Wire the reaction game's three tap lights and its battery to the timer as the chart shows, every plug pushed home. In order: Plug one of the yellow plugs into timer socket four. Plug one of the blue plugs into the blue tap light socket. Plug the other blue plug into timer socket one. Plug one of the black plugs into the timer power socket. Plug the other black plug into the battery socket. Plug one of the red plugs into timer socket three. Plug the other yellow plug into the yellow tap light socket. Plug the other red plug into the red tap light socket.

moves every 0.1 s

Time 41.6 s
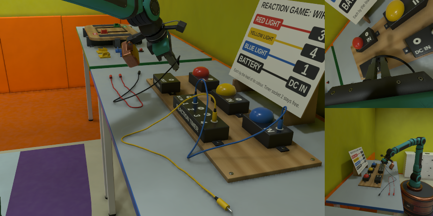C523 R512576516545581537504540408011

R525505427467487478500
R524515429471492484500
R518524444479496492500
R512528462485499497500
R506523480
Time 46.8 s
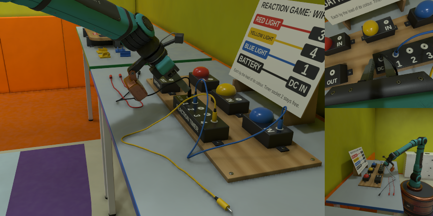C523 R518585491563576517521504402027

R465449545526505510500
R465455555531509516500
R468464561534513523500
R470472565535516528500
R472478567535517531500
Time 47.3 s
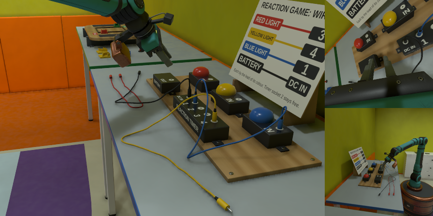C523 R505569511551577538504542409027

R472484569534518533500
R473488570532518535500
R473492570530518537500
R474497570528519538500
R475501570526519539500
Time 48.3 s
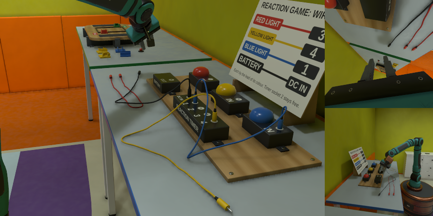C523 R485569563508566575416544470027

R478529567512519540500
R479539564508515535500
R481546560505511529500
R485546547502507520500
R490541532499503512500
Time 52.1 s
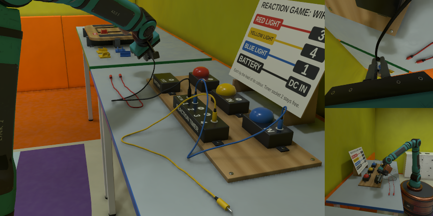C523 R487583573508570571432556453010

R519483462482475463500
R519484462481476464500
R520485462479476464500
R520486461478477465500
R520488461476477465500
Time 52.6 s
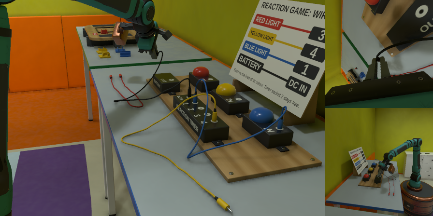C523 R494578559523579557483561423010

R520490461475478466500
R520491461474478466500
R521493459472479467500
R522497458471480468500
R522506456471483472500
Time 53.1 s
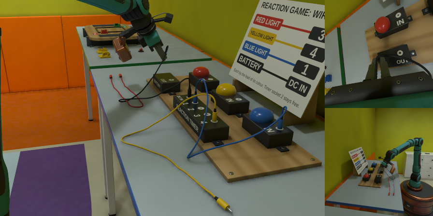C523 R503576544544581539529528409010

R521516457473486478500
R517524465478491486500
R511529476485495493500
R505523488
R501514494496500499500
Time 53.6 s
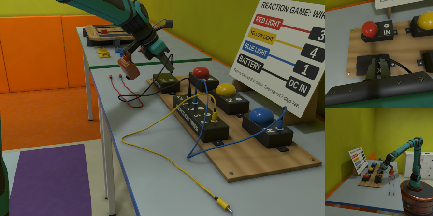C523 R508585534554580525541501409010

hold
hold
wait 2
R500502500
R501505500
R501507500
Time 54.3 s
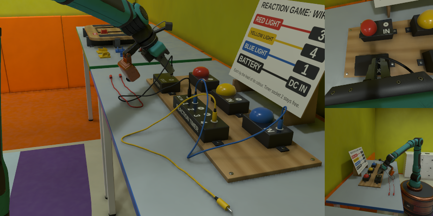C523 R508586534554580524541500409010

R501507499
R500506499
R500505499
R500504499
R500503499
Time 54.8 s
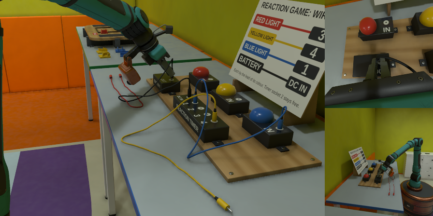C523 R509589534555580524541500409010

R500503499
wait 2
R500502499
R501501499
R500501500
hold
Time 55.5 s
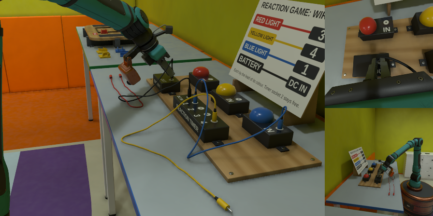C523 R509589534554580524541500409010

R499501500
R498501499
R499501498
R499502497
R501501497
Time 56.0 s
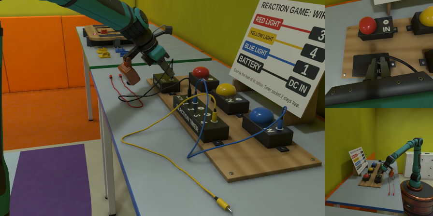C523 R508589534555580524541500409011

R502501498
R502500499
R502501500
R501501501
R500501502
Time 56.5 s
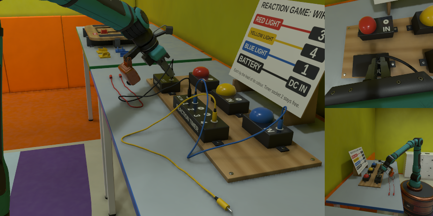C523 R509589534554581524541500409011

R499501501
R498501500
R499501499
R500502499
hold
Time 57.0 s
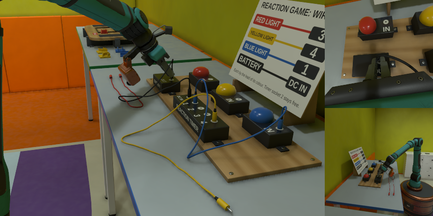C523 R508589534555580524541500409011

R501502499
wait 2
R500504499
R500505499
R500507499
R500507499
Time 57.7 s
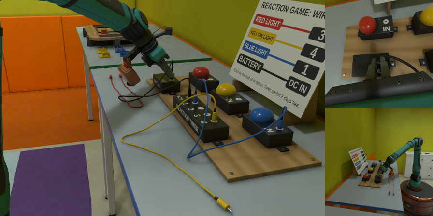C523 R508590534555580525541500409011

R500508499
hold
hold
R500504499
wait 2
R500501499
R500499499
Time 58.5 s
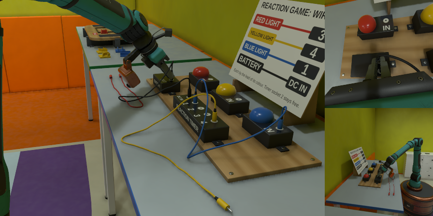C523 R508591534555580525541500409011

R500498499
R500497499
hold
hold
hold
R500497499500500500515
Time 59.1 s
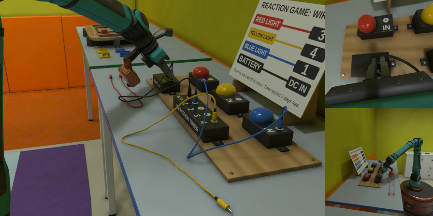C523 R508591534554581524541500409011

hold
R500498499
hold
hold
hold
